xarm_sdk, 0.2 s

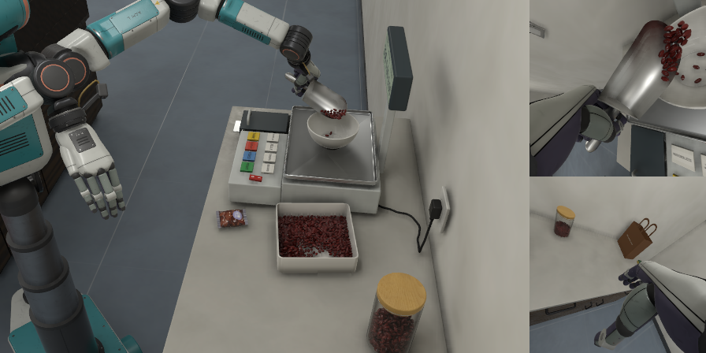R 443 86 389, 0 0 -100, 100 0 0, 93, tips 15 -10 122, 21 103 119, 4 105 123, -13 105 119, -28 101 98. L 194 806 220, -35 -17 -92, 2 -98 17, 0, tips 15 -50 120, 24 -51 120, 5 -38 117, -8 -29 63, -17 -31 56. Camera 1237 -175 1089, -59 49 -64, 63 78 1
right.set_servo_cartesian([442.7, 86.4, 389.1, -179.9, 0.0, 90.0])
right.set_gripper_position(850)
right.move_thumb(14.8, -9.7, 122.0)
right.move_index(21.3, 103.4, 119.1)
right.move_middle(3.9, 105.1, 122.9)
right.move_ring(-12.6, 105.4, 119.5)
right.move_little(-28.4, 101.5, 98.4)
left.set_servo_cartesian([193.9, 805.6, 219.7, 169.3, 20.3, -2.4])
left.set_gripper_position(0)
left.move_thumb(15.0, -49.6, 119.8)
left.move_index(23.5, -50.7, 119.9)
left.move_middle(4.8, -38.4, 117.0)
left.move_ring(-7.6, -28.8, 63.0)
left.move_little(-17.3, -30.7, 56.0)

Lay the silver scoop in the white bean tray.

right.set_servo_cartesian([442.5, 85.6, 389.3, -180.0, -0.1, 90.0])
left.set_servo_cartesian([193.1, 812.6, 220.3, 170.7, 20.3, -1.9])
left.move_thumb(20.0, -68.6, 109.8)
left.move_index(17.4, -29.0, 108.1)
left.move_middle(3.9, -32.7, 113.2)
left.move_ring(-7.8, -28.3, 63.3)
left.move_little(-16.6, -30.7, 56.7)
